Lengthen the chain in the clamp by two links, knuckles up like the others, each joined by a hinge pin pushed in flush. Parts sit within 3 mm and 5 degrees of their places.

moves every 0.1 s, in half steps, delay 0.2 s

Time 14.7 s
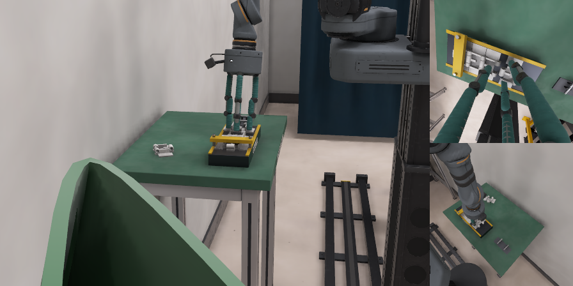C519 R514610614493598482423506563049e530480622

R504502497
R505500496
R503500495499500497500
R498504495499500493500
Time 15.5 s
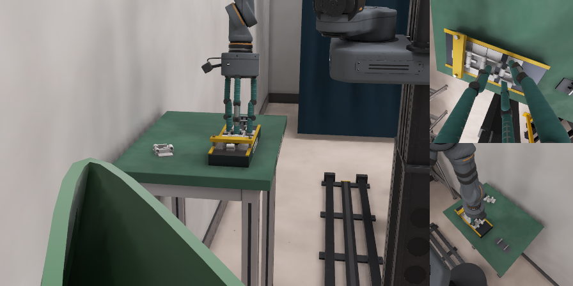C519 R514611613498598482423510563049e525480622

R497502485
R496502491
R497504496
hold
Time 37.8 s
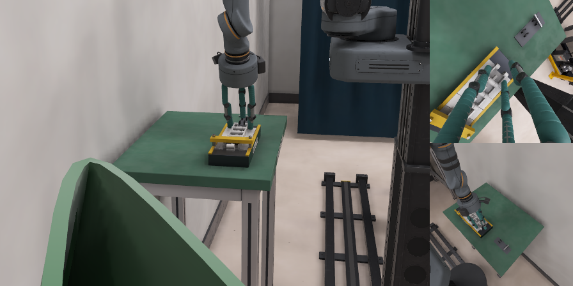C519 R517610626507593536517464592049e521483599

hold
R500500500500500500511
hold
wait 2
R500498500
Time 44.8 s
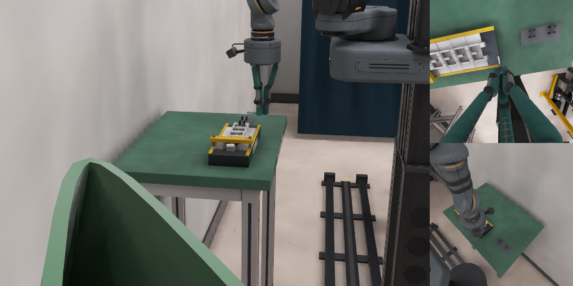C519 R532606630501600500462501593008e538474622

R508520453
R503520477
R499514493
hold
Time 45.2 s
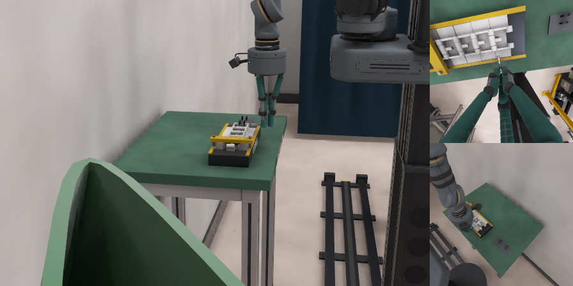C519 R533610616501600500461500592008e540478612

hold
hold
hold
hold
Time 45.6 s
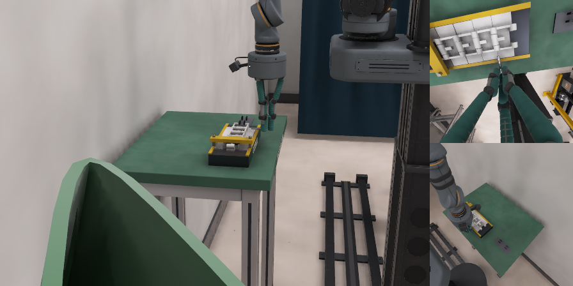C519 R533611616501600500461500592008e540479612

hold
R497502501
R493504501499502502500
R491504500
R491502500
R490500502
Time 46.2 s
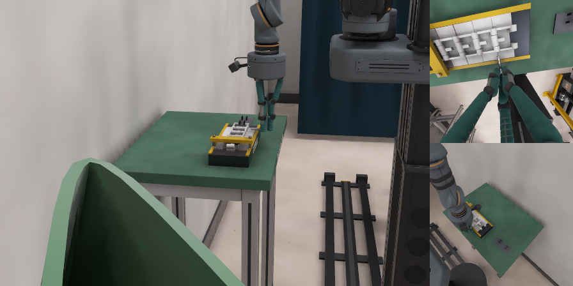C519 R533612616500600500461501592008e540479612

R489500503
R492500503
R493500501
hold
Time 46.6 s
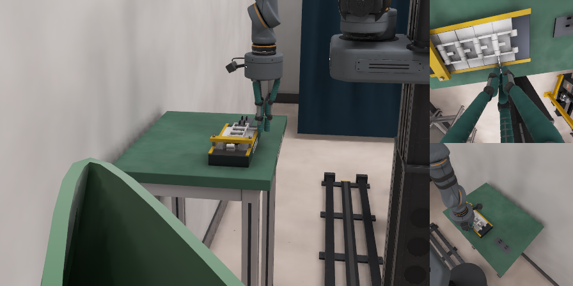C519 R530612616500600499462501592008e538480613

hold
hold
R495500502
R490500502
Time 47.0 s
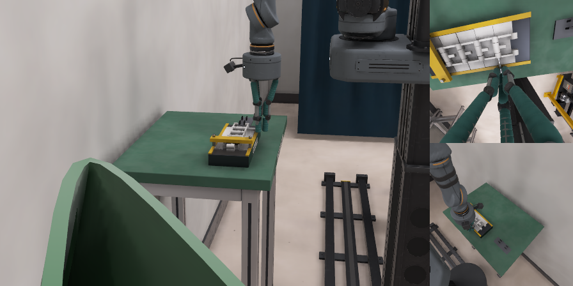C519 R530612616500600499462501592008e537480613

R487500503
R487500503
R487500503
R487500503
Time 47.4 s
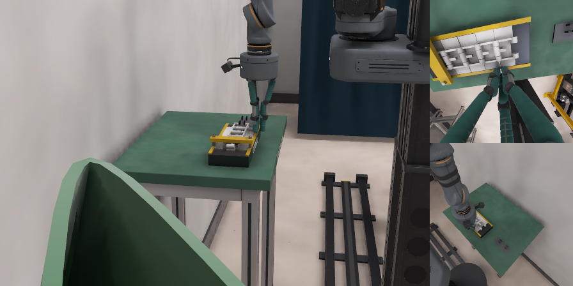C519 R527612617500600500462501592008e536480613

R490500502
R491500500
hold
hold
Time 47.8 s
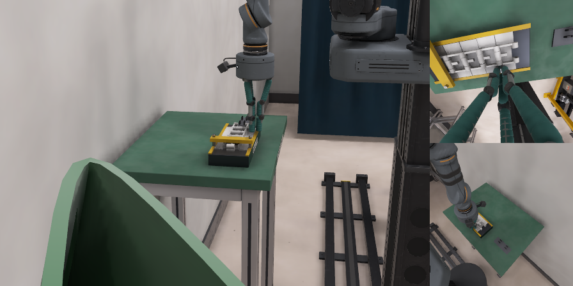C519 R525612617500600499462501592008e533480614

hold
R500500500500500500508
hold
hold
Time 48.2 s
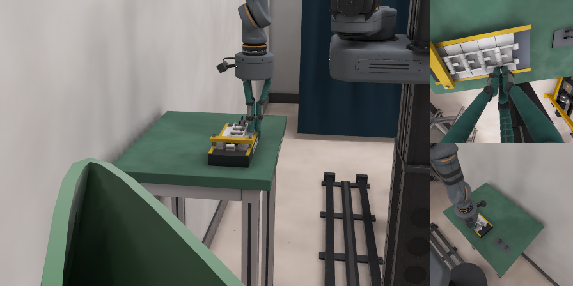C519 R525612617500600499462501592009e533480614

hold
R507500499
R519500498
R523498494502496501500
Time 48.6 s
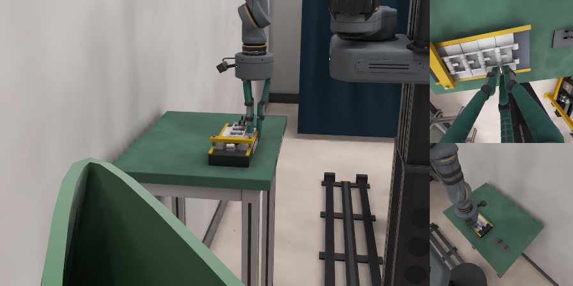C519 R525612617500600499462501592016e533480614

R522498487502488501500
R514500485501484498500
R503502486501484498500
R492502489500490500500
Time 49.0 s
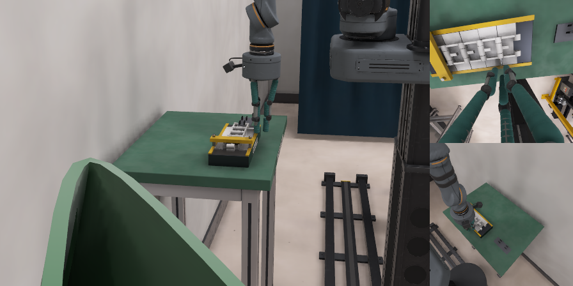C519 R530612615500600500455500589016e538480611

R487500495
R484500501
R480500503
R480500503
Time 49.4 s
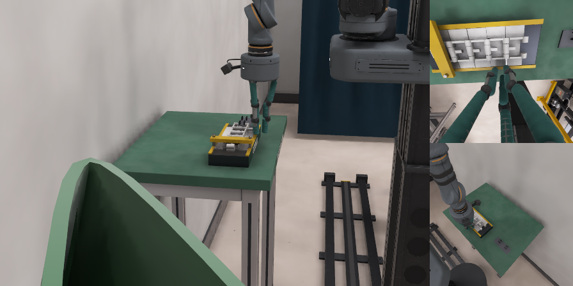C519 R527612614500600500451500587016e535480610

R486500502
R490500502
hold
hold
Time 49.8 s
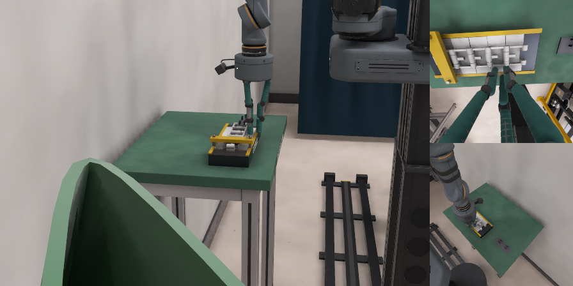C519 R524612614500600500451500587016e532480611

R496500500
R498498499
R506498496
R513496496
